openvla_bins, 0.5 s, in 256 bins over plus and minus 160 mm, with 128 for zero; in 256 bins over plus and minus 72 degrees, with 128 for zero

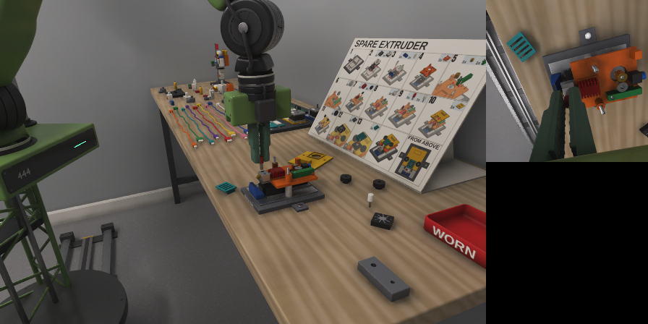R 34 2 624, 7 92 39, 94 -19 29, 8. Base. Camera 317, -7 -92 -38

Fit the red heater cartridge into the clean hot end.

130 131 130 127 128 128 0 128 128 128
